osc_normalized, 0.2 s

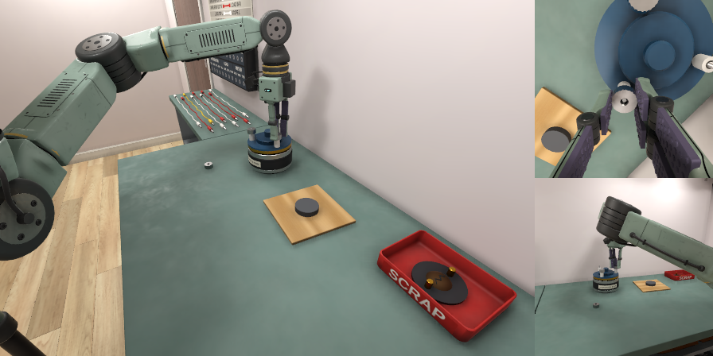R 795 -6 130, 0 0 -100, 95 30 0, 23. Base. Camera 319 -465 403, 58 61 -54, 71 -70 -4

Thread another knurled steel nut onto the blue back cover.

[-0.003, 0.000, -0.009, 0.000, 0.003, -0.187, 0.71, 0.000, 0.000, 0.000]
